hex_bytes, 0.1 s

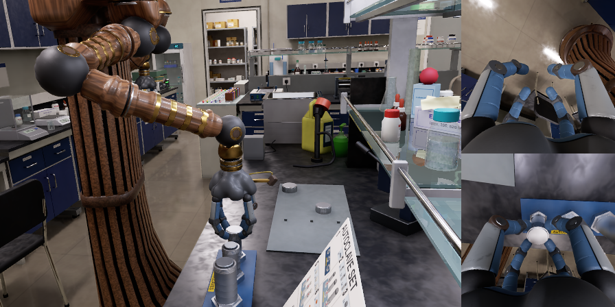R -12 498 971, 0 100 0, -76 0 -65, 46, tips 0 -32 178, 32 0 178, 0 33 179, -33 0 179. L -484 322 2149, 0 100 0, 92 0 -38, 60, tips 0 40 179, 39 0 178, 0 -39 178, -39 0 178. Base. Camera 606, -1 27 96, 100 4 0

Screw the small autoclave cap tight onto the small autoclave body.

7FA8018067FF7F65DBB938007C78018458018017FE83A8017C680A801800800800800800800B22800800800800800800800800800800800800800800800
